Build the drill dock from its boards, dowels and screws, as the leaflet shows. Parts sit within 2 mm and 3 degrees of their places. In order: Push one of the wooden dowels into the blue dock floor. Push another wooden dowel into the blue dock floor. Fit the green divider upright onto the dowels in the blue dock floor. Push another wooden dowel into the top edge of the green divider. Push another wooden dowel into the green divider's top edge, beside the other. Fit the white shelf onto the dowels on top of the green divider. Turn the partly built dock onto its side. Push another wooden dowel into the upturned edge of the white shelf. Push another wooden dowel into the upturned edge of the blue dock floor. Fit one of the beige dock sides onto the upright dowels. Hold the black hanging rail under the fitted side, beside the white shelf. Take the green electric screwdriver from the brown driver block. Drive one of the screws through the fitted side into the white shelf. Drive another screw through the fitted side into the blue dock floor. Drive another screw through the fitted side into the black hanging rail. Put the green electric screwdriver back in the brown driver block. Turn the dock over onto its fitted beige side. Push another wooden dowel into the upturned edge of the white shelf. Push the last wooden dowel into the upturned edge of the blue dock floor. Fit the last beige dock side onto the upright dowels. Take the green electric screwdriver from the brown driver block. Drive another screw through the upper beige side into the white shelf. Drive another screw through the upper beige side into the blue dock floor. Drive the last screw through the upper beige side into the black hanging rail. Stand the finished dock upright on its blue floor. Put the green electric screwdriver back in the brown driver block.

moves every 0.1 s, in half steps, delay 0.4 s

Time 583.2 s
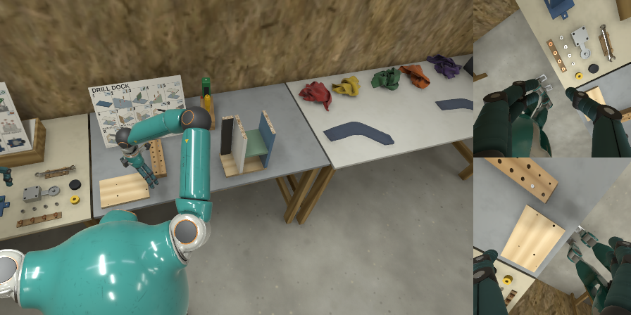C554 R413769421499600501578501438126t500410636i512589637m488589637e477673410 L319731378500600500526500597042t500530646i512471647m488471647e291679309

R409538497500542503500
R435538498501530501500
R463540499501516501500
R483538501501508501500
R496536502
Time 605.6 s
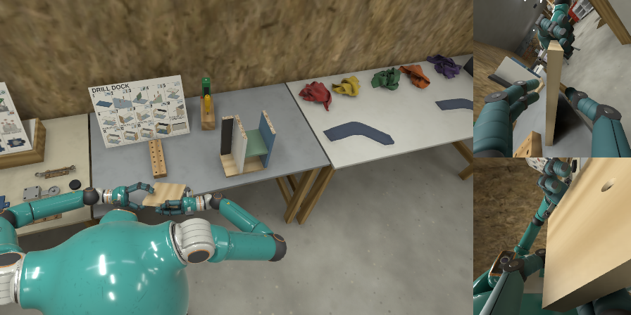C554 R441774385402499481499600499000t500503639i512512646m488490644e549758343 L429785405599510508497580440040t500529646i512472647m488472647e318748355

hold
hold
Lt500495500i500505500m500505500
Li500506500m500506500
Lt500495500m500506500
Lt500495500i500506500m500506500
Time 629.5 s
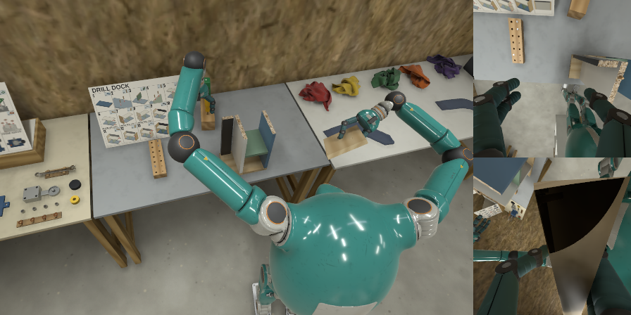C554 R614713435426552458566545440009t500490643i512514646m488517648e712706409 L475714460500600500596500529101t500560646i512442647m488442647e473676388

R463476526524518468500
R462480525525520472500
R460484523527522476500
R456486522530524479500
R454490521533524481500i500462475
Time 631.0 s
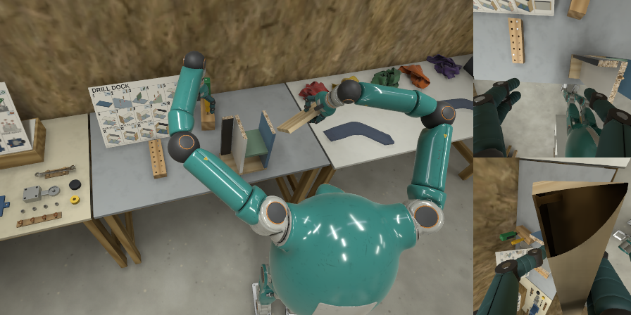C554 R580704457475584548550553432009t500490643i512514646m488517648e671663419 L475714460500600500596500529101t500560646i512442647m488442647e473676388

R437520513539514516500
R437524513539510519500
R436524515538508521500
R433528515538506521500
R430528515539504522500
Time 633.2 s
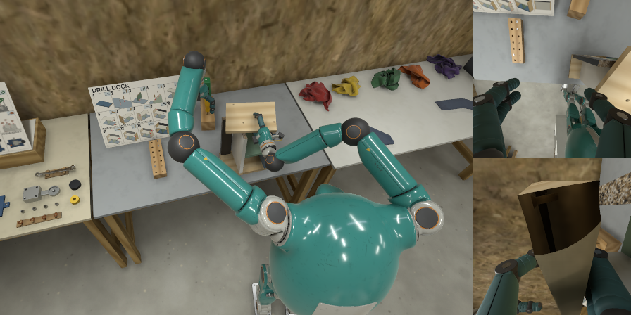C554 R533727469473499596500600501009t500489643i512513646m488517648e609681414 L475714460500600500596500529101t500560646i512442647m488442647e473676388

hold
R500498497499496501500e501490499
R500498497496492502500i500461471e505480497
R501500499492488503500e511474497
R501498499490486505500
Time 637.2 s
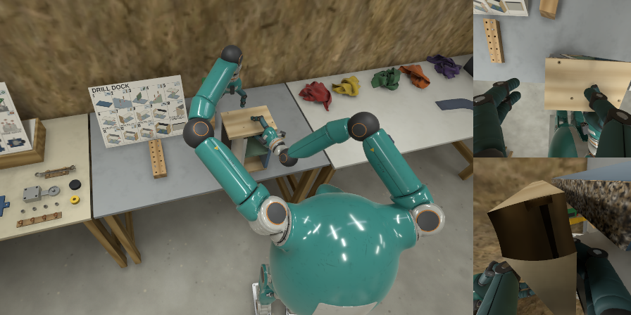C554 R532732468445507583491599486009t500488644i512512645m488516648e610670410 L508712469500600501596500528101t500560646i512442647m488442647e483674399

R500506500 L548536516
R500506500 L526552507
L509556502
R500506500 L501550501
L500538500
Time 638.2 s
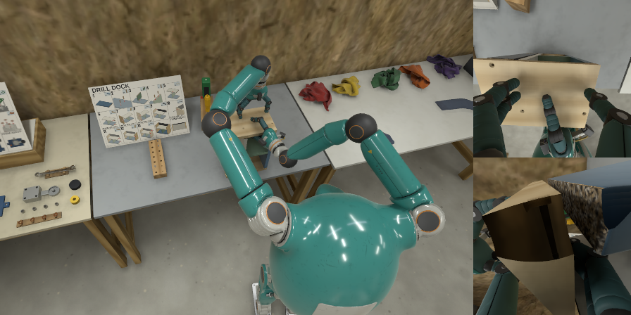C554 R531734468444506583490599486009t500488644i512512645m488516648e609671409 L532727477500600501596500527101t500560646i512442647m488442647e496677412

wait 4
L501502501
L500504503
L500504503
hold
hold
R500500500500500500500 L500498500
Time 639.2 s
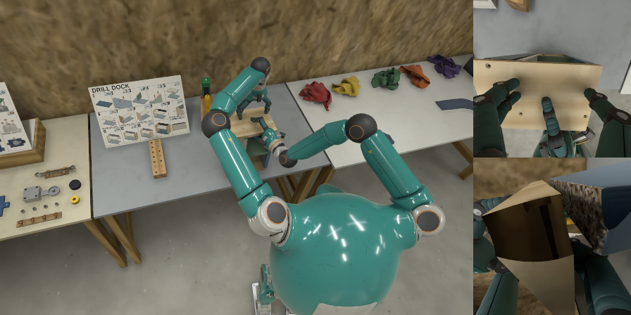C554 R531734468444506583490599486009t500488644i512512645m488516648e609671409 L532728477500600501596500527101t500560646i512442647m488442647e495678412

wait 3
L501482496503500500500
hold
L501492499503500500500
R500500500
Rt500526487i500470481m500476490 L499504501
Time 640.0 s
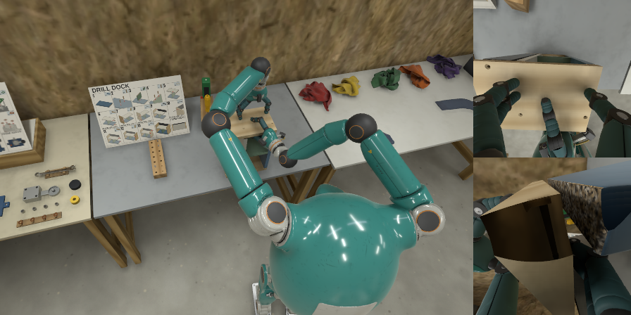C554 R531734468444506583490599486009t500488644i512512645m488516648e609671409 L532728477500600501596500527101t500560646i512442646m488442647e495678412

R501500501t500508497i500490496m500493498 L500516503497500500500
R503500500t500499500i500501500m500501500 L500526503
R501502501t500498500i500502500m500502500 L500522503
R501502501t500497499i500502499m500503499e494498495 L499518501
R503504500t500496500i500503500m500504499 L499522501
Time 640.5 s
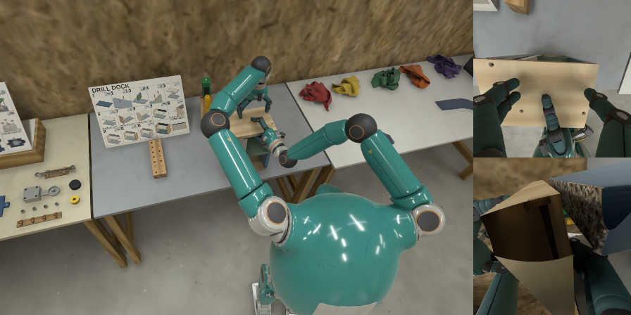C554 R531734468444506583491599486009t500488644i512512645m488516648e609671409 L532726477500600503596499527101t500560646i512442646m488442647e495677411

R504502493t500487500i500513500m500512498 L499526501
R513500479t500488501i500513501m500509499 L499530501
R524500465i500509501m500506499 L499532501
R534498450t500496501m500501500 L499534501
R538496443e517478499 L497536503t500501500i500501501m500502501
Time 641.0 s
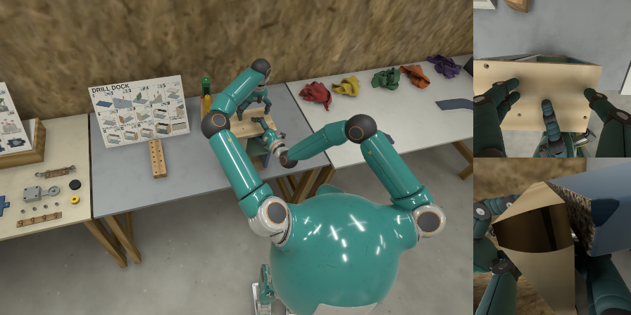C554 R532735467444506583490599486017t500484644i512516645m488520648e608671408 L533729477500600502596500527101t500559646i512441646m488441646e495679412

R537494447e517482502 L496538502
R530496457t500499500e517490508
R521496471e515496508 L496538502t500502500i500502501m500503502
R512496484e509498505
R504496496 Lm500504502
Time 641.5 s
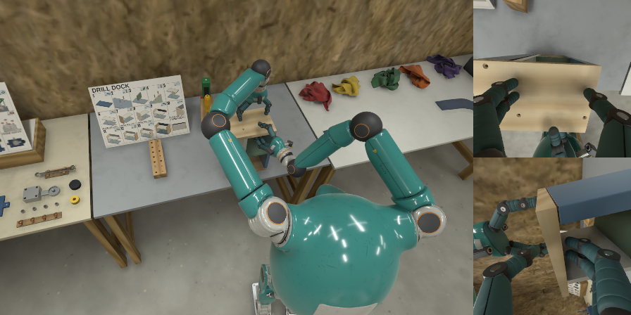C554 R540734456444507583490599486039t500472645i512528646m488528647e611666408 L533730477500600502596499527101t500559645i512440646m488440646e495679412

Li500503501
hold
Lm500505502
Lt500502501i500503502
hold
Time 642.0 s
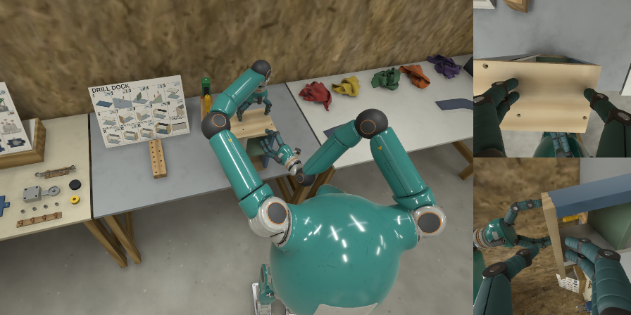C554 R545734448444507583490599486040t500471645i512528646m488528647e614665409 L533730477500600502596500527102t500559645i512440646m488440646e495679413

R497500506 Lt500502501
R496500507 Li500503501m500505502
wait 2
L499538501500500492500t500505500i500500501m500502502
L499538501502500486500t500506500i500499501m500501502
R496500504 L499538501502500486500t500504500i500500501m500502502
L494538500502500483500t500500499i500501501
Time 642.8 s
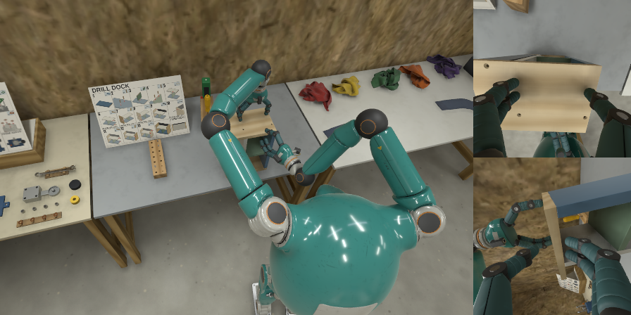C554 R545734448444506583490599486040t500471645i512528646m488528647e614665409 L533730477499600502596500527101t500560646i512441647m488441647e495679412

L493538502t500498500
L492540500501498487500i500503501m500506503
L492540500498498496500i500504501
L490540499496500504500m500507503
L490536499495500509500i500503501
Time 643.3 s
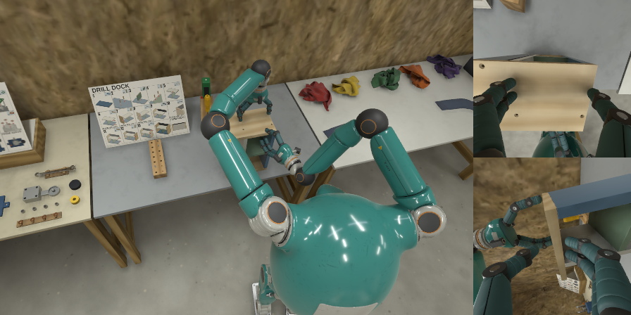C554 R545734448444506583490599486040t500471645i512528646m488528647e614665409 L534730477503600503596497527111t500565646i512436646m488436646e494680412

L487532499496498510500
L490532499496498510500t500493502i500503500m500502500
L492532500497500506500t500485503i500507501m500505500
L493528502498500496500t500479504i500511501m500509500
L494522500500500492500t500482504i500506501m500507501
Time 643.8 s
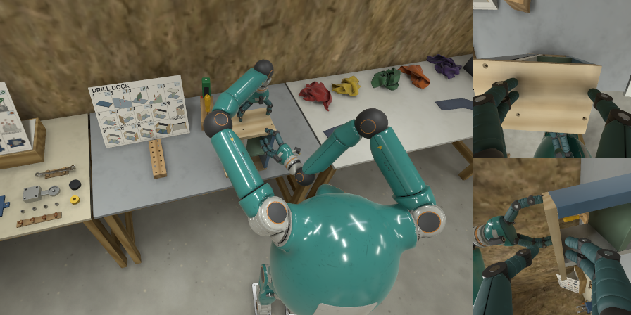C554 R545733448444506583490599486040t500471645i512528646m488528647e614665409 L533731477496600500596504527109t500566644i512440647m488440648e497679414

L493510502500500492500t500488503i500504501m500506501
L492496500t500491502i500503501m500504501
R499502501 L493482499500500497500t500494501i500501501m500502501
L499472499i500498500m500499500
L503482500t500506499i500495499m500496499
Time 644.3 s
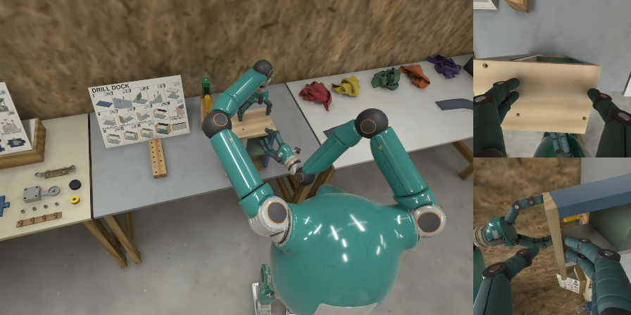C554 R545733448444506583490599486040t500471645i512528646m488528647e614665409 L533730477498600501596502527108t500564645i512441647m488439647e495679413

L501498501
hold
L499506501t500502499
R501502499 L499502501t500494500i500503500m500503500
R512490489497500497500 L494488500t500486500i500511500m500511500
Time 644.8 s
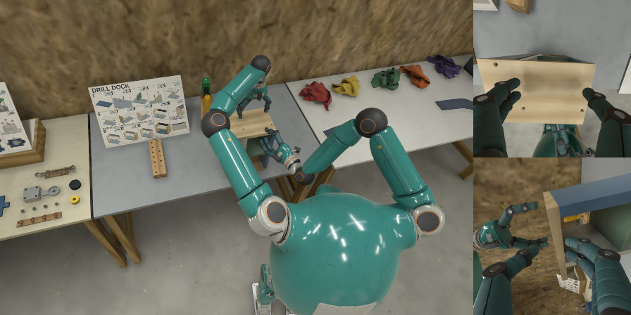C554 R545733449444506583490599487040t500471645i512528646m488528647e614665409 L532725477500600502596499527100t500558647i512442648m488441648e495678412

R524470479497498495500e537468501 L484474499t500488500i500511500m500511500
R532436483495494490500e574442499 L460476497500498500500i500511500m500511500
R538410494492490485500e616424496 L436488496499496499500t500497500i500511500m500511500
R551400500490486478500e649420486 L415498496t500497500i500510500m500510500
R567404501487482472500e668424465 L402502496499498499500t500495500i500504500m500505500
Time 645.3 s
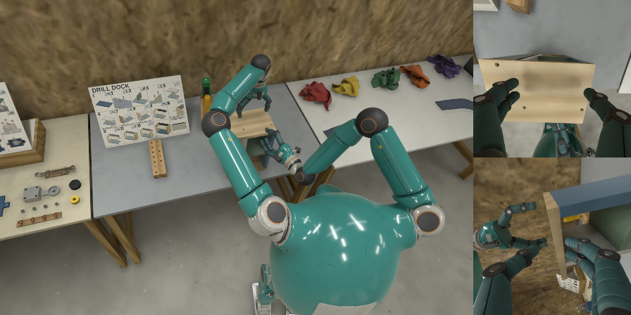C554 R546732448444507583491599486040t500471645i512528646m488528647e615663409 L532724477500600501596499527097t500556646i512443647m488442647e495677412

R582416498485478468500e680440449 L395504494499496499500t500493500i500504500m500504500
R592430496484478464500e675462439 L396506493t500498500i500505500m500505500
R588446498485478465500e642478431 L408506495499496501500t500483498i500518498m500518498
R576460499487478470500e590468411 L420504496t500497500i500501500m500501500
R564472498487482475500e534452396 L430506497500498500500t500499500
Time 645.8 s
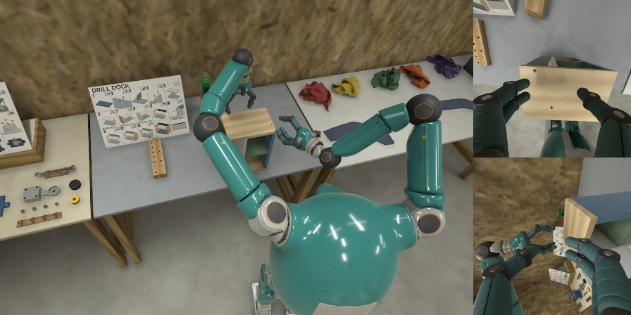C554 R558709445439523576510597479040t500471645i512528646m488528647e648644405 L513720476501600501596498529073t500547646i512458647m488458647e488677406

R544480496491488484500e499456411 L449504497t500505500
R528488498495492490500e487470440 L469506499t500503500i500496500m500496500
R524494506497496492500e498488469 L479506500
R524492506498496490500e516500488 L480502501501498501500
R523496502497496492500e532514510 L479502500
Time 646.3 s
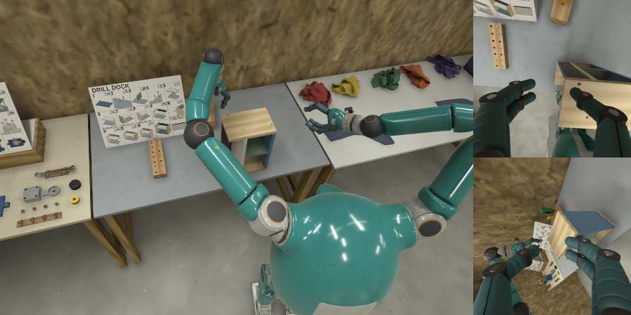C554 R581696444437550559542586472040t500471645i512528646m488528647e679633382 L489720475502600501595498532057t500538646i512464647m488464647e482679401

R521496500497494492500e547528523 L479500500
R523498499495494490500 L479504500
R524498500495494490500 L479506500
R527494500497494489500 L474502499500498500500
R555492501492488479500e567560536 L455506497
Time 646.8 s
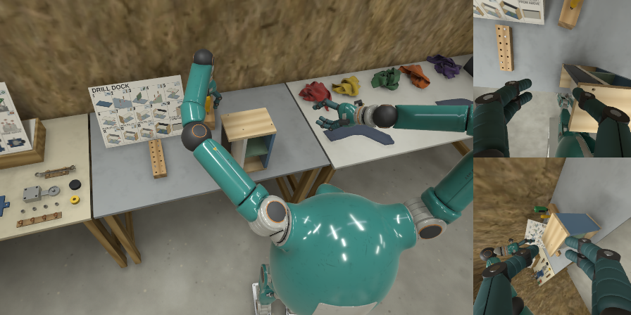C554 R588693444438557554551581472040t500471645i512528646m488528647e682631375 L482721474501600502594498533063t500541646i512461647m488461647e481679400

R592492502487480467500e580574534 L436512496499498501500
R616496502484476461500 L442516499500496503500
R616502499482474460500 L460516499
R615510498482474460500 L477510498
R613520499484476461500e518516498
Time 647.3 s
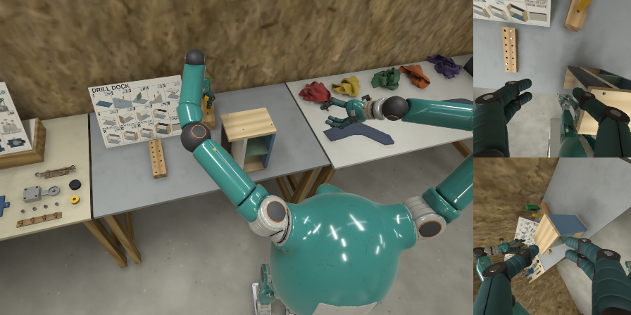C554 R597691443442567547562573472040t500471645i512528646m488528647e697642382 L474722474502600501594498534063t500541646i512461647m488460647e480680401

R612530501485478463500e514512496
R611540502485478463500e514514499 L500500500
R606552501487480464500e514518502
R599560500487482467500e516518501
R591576501488484471500
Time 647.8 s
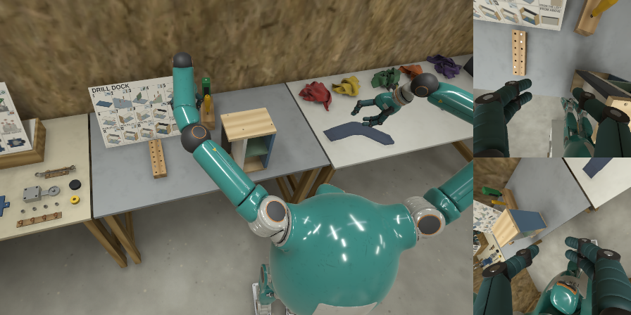C554 R629693442463590523589542481040t500471645i512528646m488528647e709653383 L464725473501600502593499535063t500541646i512461647m488460647e480682401

R577588501490486475500
R558590501493490481500
R541582499495492485500
R527564500498494490500
R518546500498496493500e503506503
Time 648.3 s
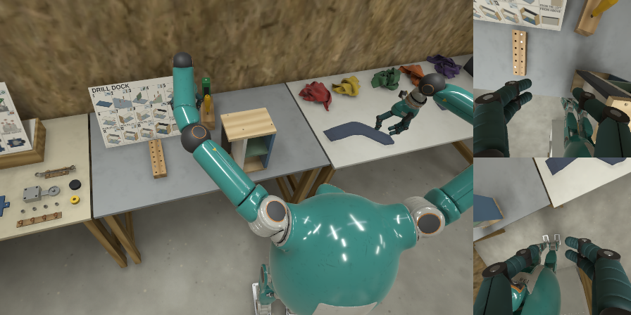C554 R657708442488599507599512495040t500471645i512528646m488528647e713659382 L464724473500600502593499535063t500541646i512461647m488460647e480682401

R510526501
hold
hold
hold
hold
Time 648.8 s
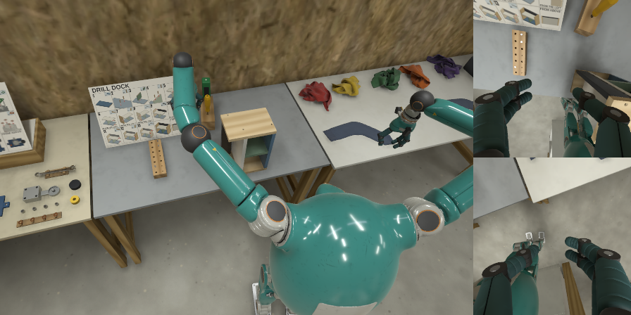C554 R668728442500600501600500502040t500471645i512528646m488528647e716664384 L464724473500600502593499535063t500541646i512461647m488460647e480682401

hold
R501500496
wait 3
B502501498
B510506492
B522513482
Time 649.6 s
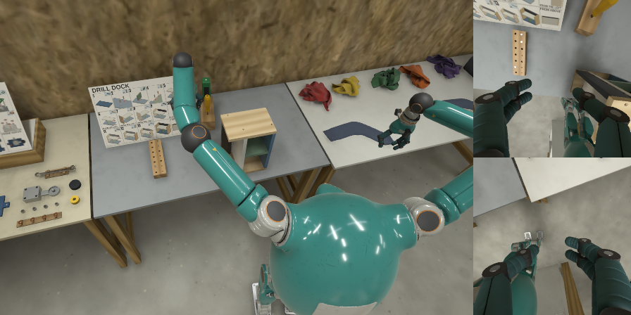C554 R669729441501600501600499503040t500471645i512528646m488528647e717664383 L464724473500600502593499535063t500541646i512461647m488460647e480682401

B534520473
B543525466
B549528461
B553529458
L503498500 B553529458
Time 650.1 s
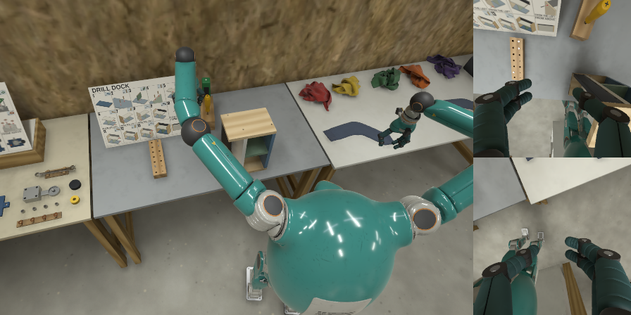C554 R669728444501600502600499499040t500471645i512528646m488528647e715664384 L466724483500600502595499532063t500541646i512461647m488460647e479682408

B549528461
B542525466
B534519472
B523513481
B511506491
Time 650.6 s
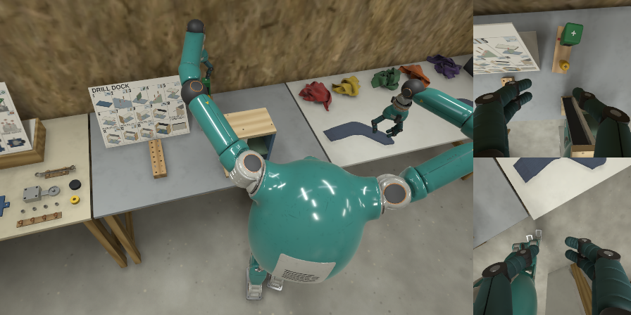C554 R668729461501600501599499484040t500471645i512528646m488528647e705664393 L473725530501600501598499517063t500541646i512461647m488460647e475682452

hold
hold
hold
hold
hold
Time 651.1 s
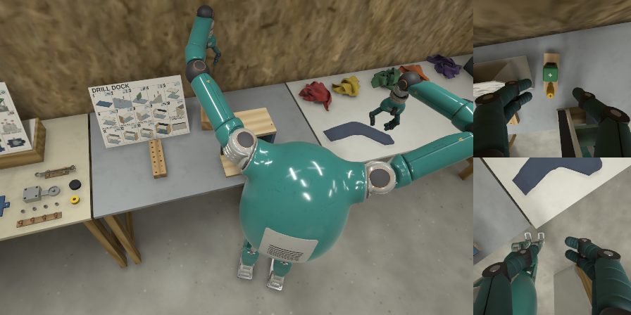C554 R668729469501600501597499476040t500471645i512528646m488528647e699664400 L479725553501600501600499510063t500541646i512461647m488460647e476682479

hold
hold
hold
hold
L499508499503500500500
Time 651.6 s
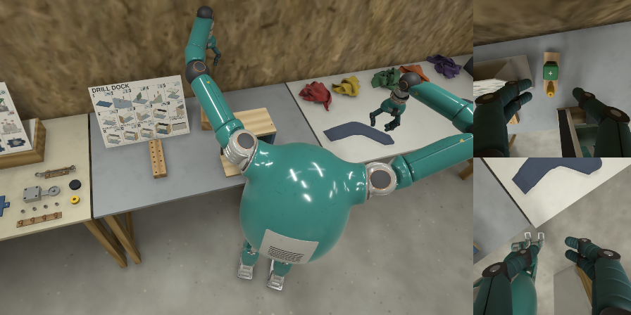C554 R668729468501600501597499476040t500471645i512528646m488528647e700664399 L479725552501600501600499510063t500541646i512461647m488460647e476682478

L499530499
L499562501500500500500
L499582504497500500500
L499568504
L501542501
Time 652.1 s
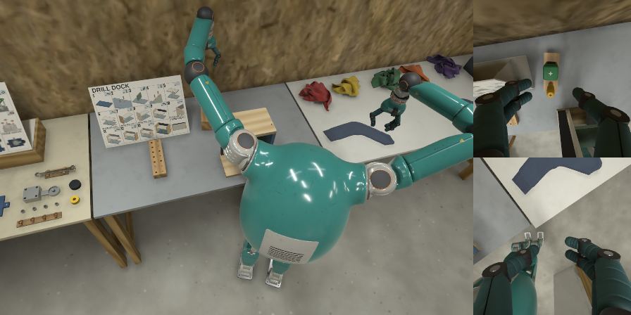C554 R668729468501600501597499476040t500471645i512528646m488528647e699664399 L479726552501600503600499510063t500541646i512461647m488460647e475682478

L501518499
L499506499
hold
hold
hold
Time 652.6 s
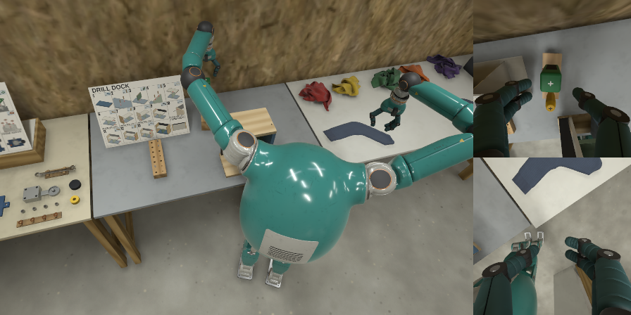C554 R668729468501600501597499476040t500471645i512528646m488528647e700664399 L479742553500600501600500510063t500541646i512461647m488460647e471689477

hold
L500512500499500499500
L497528500
L497544500497500500500
L499554501
L500558503499500499500
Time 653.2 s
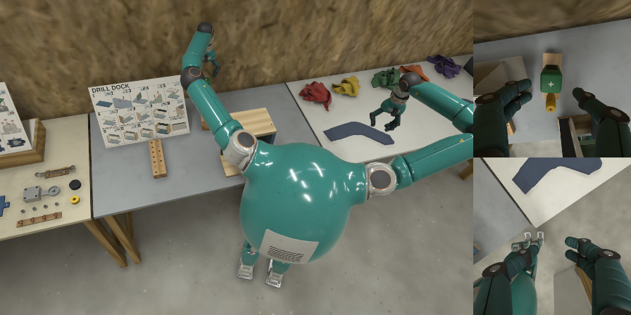C554 R668729468501600501597499476040t500471645i512528646m488528647e699664399 L479742553500600502600499510063t500541646i512461647m488460647e471689477

L500558500
L500558500
L500558500
L501554501
L501548501
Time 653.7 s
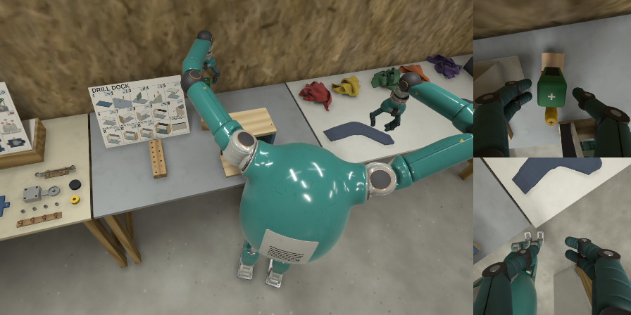C554 R668729468501600501597499476040t500471645i512528646m488528647e699664399 L478754553501600499600499510063t500541646i512461647m488460647e471694479

L501538501
L500526500
L500514500
hold
R500500500
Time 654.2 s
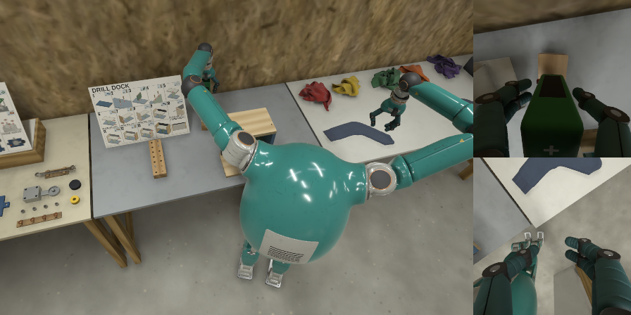C554 R668729468501600501597499476040t500471645i512528646m488528647e699664399 L478769553501600499599499510063t500541646i512461647m488460647e471701479

hold
Lt500496500i500504500m500504500
Lt500495500i500505500m500505500
Lt500495500i500505500m500505500
Lt500495500i500505500m500505500
Lt500495500i500505500m500505500
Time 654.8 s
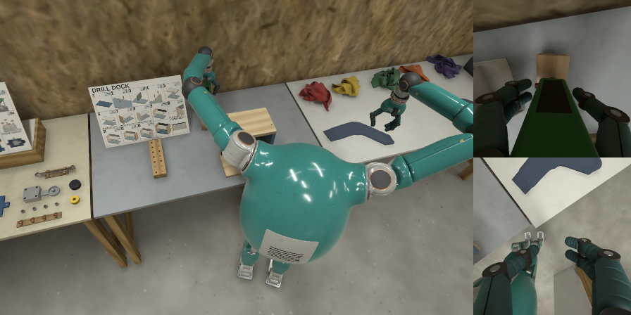C554 R668729468501600501597499476040t500471645i512528646m488528647e699664399 L478773553501600500599499510063t500541646i512461647m488460647e471703480

Lt500495500i500505500m500505500
Lt500495500i500505500m500505500
Lt500494500i500506500m500505500
Lt500494500i500506500m500505500
Lt500494500i500506500m500505500
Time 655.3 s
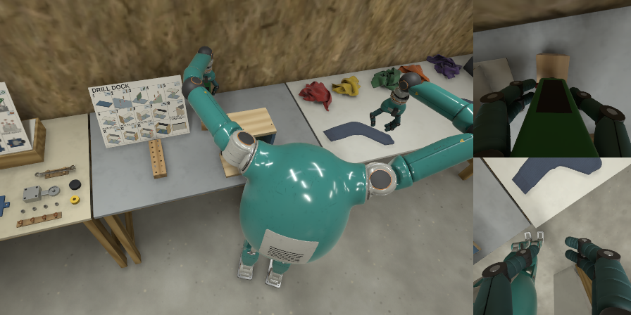C554 R668729468501600501597499476040t500471645i512528646m488528647e699664399 L478773553501600500599499510049t500533646i512468647m488468647e471703480

Lt500491497i500507498m500506498
Lt500473489i500521493m500520493
Lt500459477i500533485m500532486
Lt500455473i500537483m500536484
Li500537483m500536484
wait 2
L499476499
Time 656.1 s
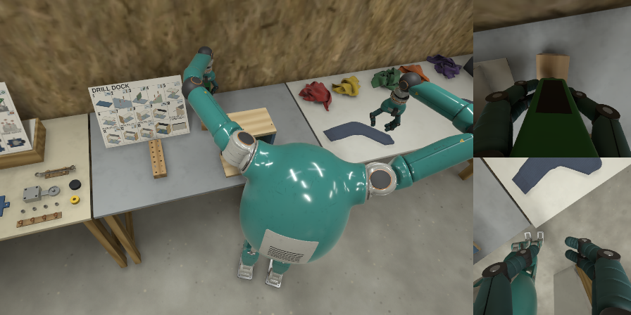C554 R668729468501600501597499476040t500471645i512528646m488528647e699664399 L478773553501600500599499510035t500526645i512474646m488474646e471703480

L499448499
L499416499
L497398497
L491392489500498500500
L485396478500496500500e489450479
L476404467499496499500e480452469
L466408457499494499500
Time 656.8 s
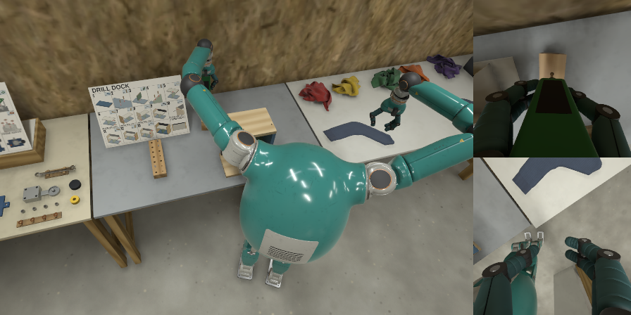C554 R668728468501600501597499476040t500471645i512528646m488528647e700664399 L478760553502600500599498510035t500526645i512474646m488474646e470698479

L463416448499494499500
L460422443499494499500
L453432436497492497500
L447444431499490499500
L442464424499490499500
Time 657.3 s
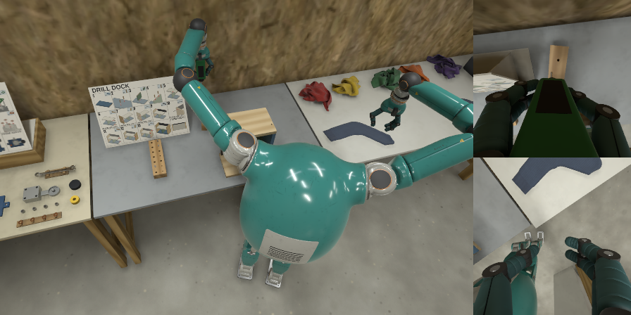C554 R668729468501600501597499476040t500471645i512528646m488528647e699664399 L472733544502600500599498514035t500526645i512474646m488474646e465686472

L440486420500490500500
L440512420500490500500
L443536422499492501500
L449554431499492501500
L454564437499494501500
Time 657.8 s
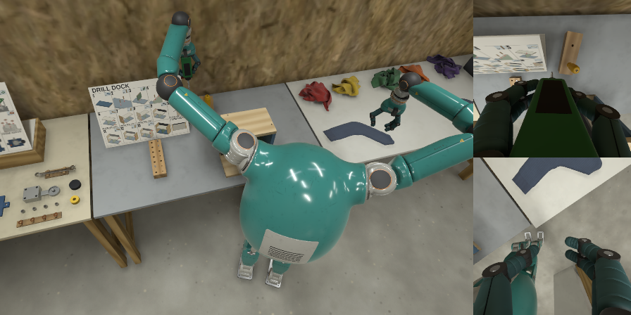C554 R668729468501600501597499476040t500471645i512528646m488528647e699664399 L457719526504600500597496522035t500526645i512474646m488474646e453681456

L463566448500494503500
L471562458500496503500
L479548470499496501500
L485532481
L494514492
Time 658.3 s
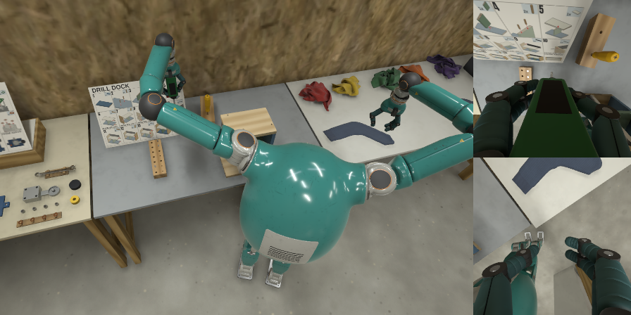C554 R668729468501600501597499476040t500471645i512528646m488528647e699664399 L443732506502600500596498529035t500526645i512474646m488474646e443682434

hold
hold
hold
L500498500
L499498499
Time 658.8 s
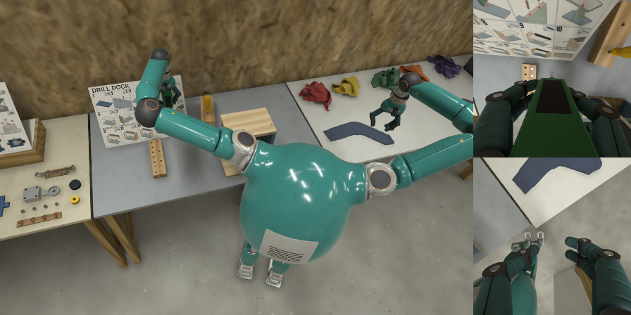C554 R668729468501600501597499476040t500471645i512528646m488528647e699664399 L439742501501600500595499532035t500526645i512474646m488474646e441683426

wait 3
B497501500
B488502499
B476505498
B463508497
B452511496
L497496492 B445512495
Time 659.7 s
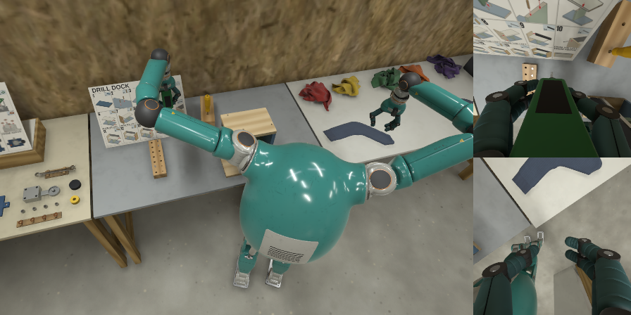C554 R668729468501600501597499476040t500471645i512528646m488528647e699664399 L438742500501600499595500532035t500526645i512474646m488474646e440683426

B441513495
B439513495
B440513495
L500498500 B444513495
B451511496
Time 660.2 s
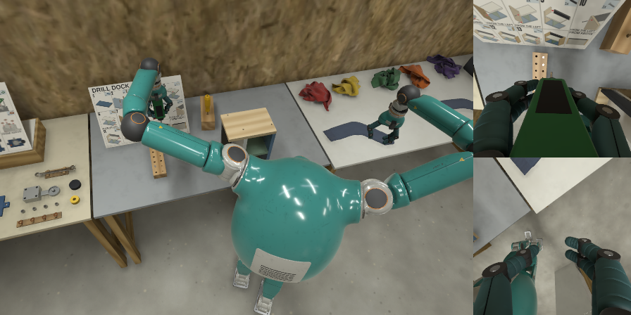C554 R659728447501600501597499475040t500471645i512528646m488528647e690664378 L430742482501600499595500531035t500526645i512474646m488474646e431683408

B461509496
B472506497
B483504499
hold
hold
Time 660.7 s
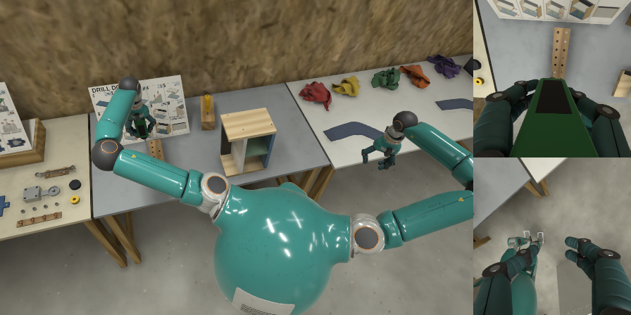C554 R646728416501600501596499473040t500471645i512528646m488528647e675664347 L417742455501600500596499529035t500526645i512474646m488474646e417683381

hold
hold
hold
hold
hold
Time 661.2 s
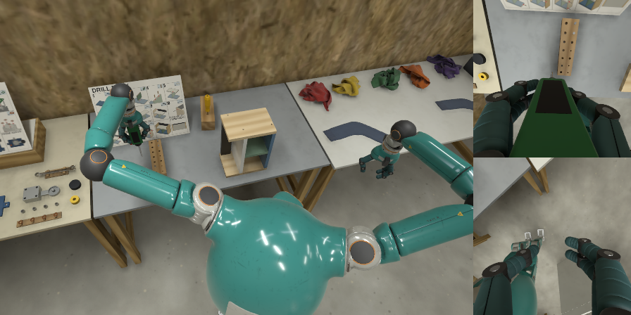C554 R642728408501600501596499473040t500471645i512528646m488528647e671664339 L414742449501600500596499528035t500526645i512474646m488474646e413683375

hold
hold
hold
R499498499507504507500 L504494517503500500500
R499508501514508518500 L511502539
